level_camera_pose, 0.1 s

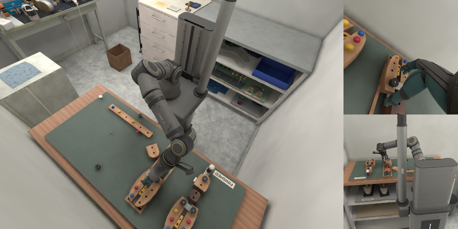R -14 692 159, 0 100 0, -85 0 -53, 75, tips 12 -4 104, 18 83 105, 3 83 105. Base. Camera 773, 5 82 57, 100 -7 0
R496673290500600500415500447075t500500500i500500500m500500500 B500500500

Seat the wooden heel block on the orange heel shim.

R495669295500600500414500450074
